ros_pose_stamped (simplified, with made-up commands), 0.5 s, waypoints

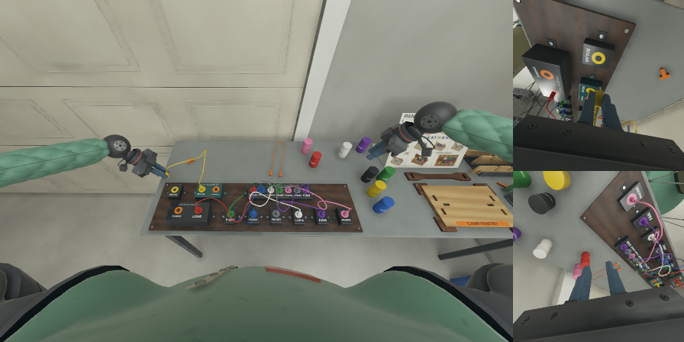R 584 -448 302, 17 30 -94, -86 51 0, 27. L 583 417 161, 0 -51 -86, 100 0 0, 13. Base. Head 0 54. Camera 132 0 816, 58 0 -81, 0 -100 0
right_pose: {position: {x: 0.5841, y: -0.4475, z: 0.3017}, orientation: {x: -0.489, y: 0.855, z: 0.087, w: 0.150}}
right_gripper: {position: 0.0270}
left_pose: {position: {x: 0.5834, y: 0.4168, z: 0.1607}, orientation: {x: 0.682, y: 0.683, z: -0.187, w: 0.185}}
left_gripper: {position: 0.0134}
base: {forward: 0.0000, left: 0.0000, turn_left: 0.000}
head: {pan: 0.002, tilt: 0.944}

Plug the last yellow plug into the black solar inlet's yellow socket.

right_pose: {position: {x: 0.5847, y: -0.4472, z: 0.3015}, orientation: {x: -0.489, y: 0.855, z: 0.087, w: 0.150}}
left_pose: {position: {x: 0.5701, y: 0.4240, z: 0.1009}, orientation: {x: 0.655, y: 0.654, z: -0.270, w: 0.265}}
left_gripper: {position: 0.0000}
base: {forward: 0.0000, left: 0.0001, turn_left: 0.000}
head: {pan: 0.001, tilt: 0.942}
